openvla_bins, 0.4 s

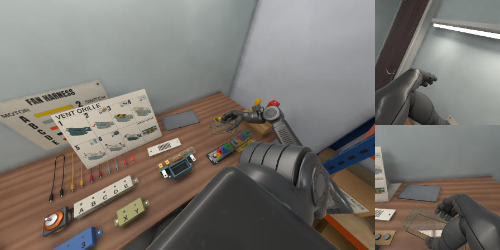R 206 1 683, -65 63 43, -26 -72 64, 50, tips 16 14 124, 21 79 125, 4 78 125, -12 77 122, -27 75 109. L -508 -5 67, -34 -48 81, 91 5 41, 96, tips 15 12 123, 21 -106 124, 4 -106 125, -13 -107 122, -28 -104 102. Base. Head -42 47. Camera 640, 1 -68 -74

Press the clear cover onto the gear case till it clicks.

123 174 97 129 91 87 94 128 128 128 128 128 128 128 128 128 128 128 128 128 128 128 128 128 128 128 128 128 255 128 128 128 128 128 128 128 128 128 128 128 128 128 128 128 128 128 128 128 128
